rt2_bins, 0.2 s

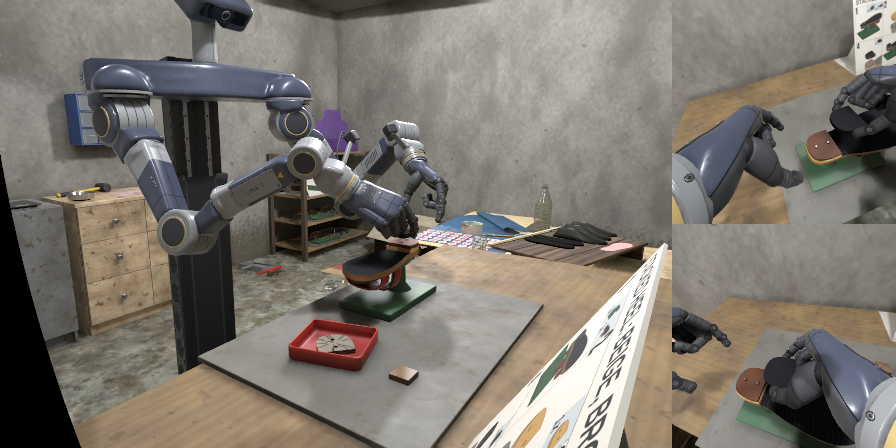R 533 200 162, -19 61 -77, 96 29 0, 31, tips 14 15 124, 14 78 125, 6 45 63, -10 43 56, -22 42 51. L 477 320 171, 14 -45 -88, -95 -30 0, 51, tips 15 -2 124, 15 -91 126, 6 -44 74, -10 -40 66, -21 -39 59. Base. Camera 1175 -406 361, -80 56 -21, 58 82 -1

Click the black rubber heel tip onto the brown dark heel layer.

0 128 128 128 128 128 128 213 128 128 128 128 128 128 128 128 128 128 128 128 128 128 128 128 128 128 128 128 128 120 128 128 128 128 128 128 128 128 128 128 128 128 128 128 128 128 128 128
